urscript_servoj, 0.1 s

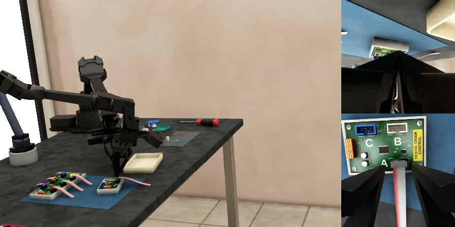R joints 27 38 68 5 88 17, 473 -237 897, -25 -3 -97, -17 99 1, 26. L joints 58 49 59 16 22 -18, 418 -140 904, 32 -70 -63, 90 43 -2, 0. Camera 1043 -1554 1376, -28 93 -22, 96 27 -9
servoj([0.4777, 0.6689, 1.1786, 0.0838, 1.5333, 0.2954]) # right
rq_move(155) # right
servoj([1.0112, 0.8597, 1.0350, 0.2730, 0.3784, -0.3179]) # left
rq_move(255) # left

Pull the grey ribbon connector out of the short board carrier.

servoj([0.4777, 0.6725, 1.1793, 0.0838, 1.5326, 0.2954]) # right
